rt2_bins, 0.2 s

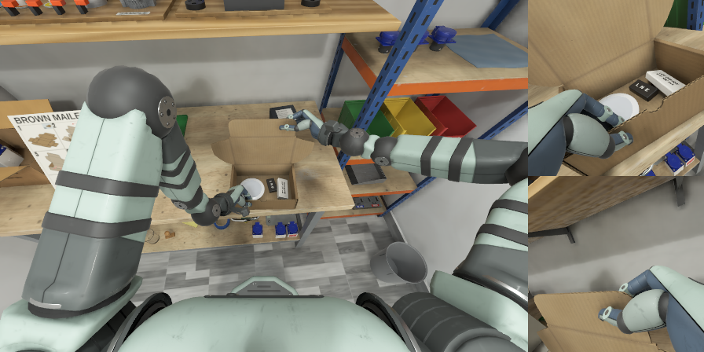R 558 -57 1167, 2 95 -32, 99 2 14, 0, tips 14 33 104, 18 43 106, 6 42 105, -11 40 102. L 409 49 959, 0 -48 -88, -100 -1 0, 0, tips 13 -33 104, 18 -43 105, 4 -43 104, -11 -43 102. Base. Head 0 56. Camera 126 -1 1544, 56 0 -83, 0 -100 0

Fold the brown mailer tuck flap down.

0 127 128 128 128 124 128 255 128 128 128 128 128 128 128 128 128 128 128 128 129 128 128 128 128 128 255 128 128 128 128 128 128 128 128 128 128 128 128 128 128 128 128 128
